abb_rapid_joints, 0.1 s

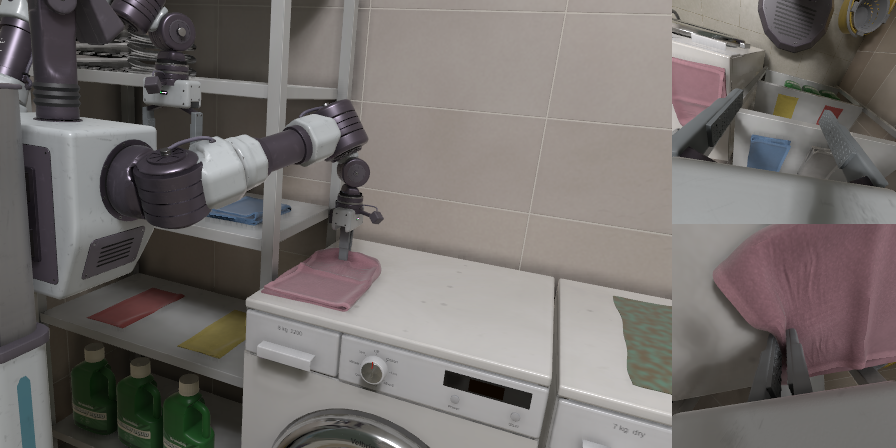R joints 108 25 -126 60 -75 29 31, 612 -293 17, -5 0 -100, -100 -4 5, 9. L joints 155 10 -100 114 -57 58 -153, 311 -11 289, 0 0 -100, 0 100 0, 104. Torso joints 624. Camera -540 -722 445, 90 36 -26, 39 -92 8
T_ROB_R: MoveAbsJ [107.7,24.5,-126.4,60.4,-75.0,29.3,31.5], vmax, fine, tool0;
T_ROB_R: g_MoveTo 8.6;
T_ROB_L: MoveAbsJ [155.3,9.6,-100.0,113.5,-56.9,58.3,-153.4], vmax, fine, tool0;
T_ROB_L: g_MoveTo 104.0;
Set_torso [624.2];

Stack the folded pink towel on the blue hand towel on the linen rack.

T_ROB_R: MoveAbsJ [113.0,32.0,-120.9,73.4,-73.8,20.6,37.9], vmax, fine, tool0;
T_ROB_R: g_MoveTo 4.2;
T_ROB_L: MoveAbsJ [155.3,9.7,-99.9,113.7,-56.9,58.3,-153.3], vmax, fine, tool0;
